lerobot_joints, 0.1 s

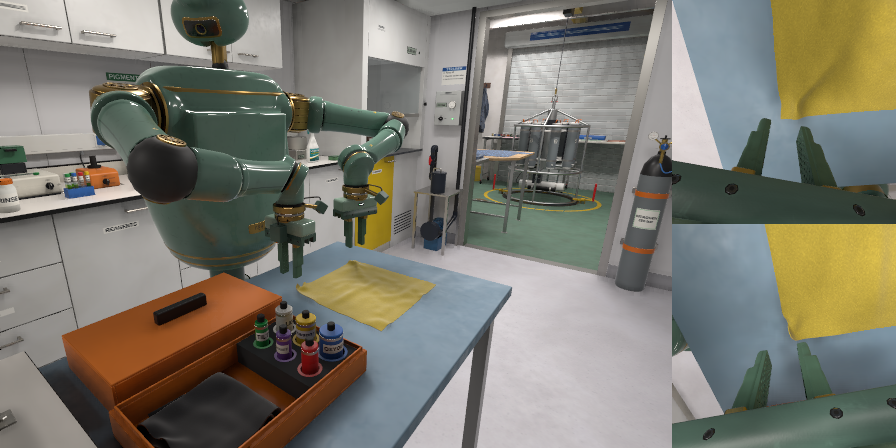R joints 82 21 -103 121 101 -98 43, 304 -46 53, -1 -1 -100, 100 0 -1, 29. L joints 85 50 -107 132 96 -91 94, 319 184 59, 1 0 -100, -32 -95 0, 30. Torso joints 389. Base. Camera 853 -594 391, -58 76 -29, 79 61 0
{"right_j1.pos": 81.6, "right_j2.pos": 20.7, "right_j3.pos": -103.2, "right_j4.pos": 120.8, "right_j5.pos": 100.9, "right_j6.pos": -98.4, "right_j7.pos": 42.9, "right_grip.pos": 27, "left_j1.pos": 85.2, "left_j2.pos": 49.5, "left_j3.pos": -106.7, "left_j4.pos": 131.8, "left_j5.pos": 95.6, "left_j6.pos": -91.2, "left_j7.pos": 94.2, "left_grip.pos": 27, "t1.pos": 389.0, "forward.pos": 0.0, "left.pos": 0.0, "turn_left.pos": 0.0}

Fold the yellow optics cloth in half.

{"right_j1.pos": 81.6, "right_j2.pos": 20.7, "right_j3.pos": -103.2, "right_j4.pos": 120.7, "right_j5.pos": 101.0, "right_j6.pos": -98.4, "right_j7.pos": 42.9, "right_grip.pos": 27, "left_j1.pos": 84.7, "left_j2.pos": 48.9, "left_j3.pos": -106.3, "left_j4.pos": 131.8, "left_j5.pos": 96.2, "left_j6.pos": -92.1, "left_j7.pos": 77.6, "left_grip.pos": 27, "t1.pos": 388.9, "forward.pos": 0.2, "left.pos": 0.2, "turn_left.pos": 0.0}
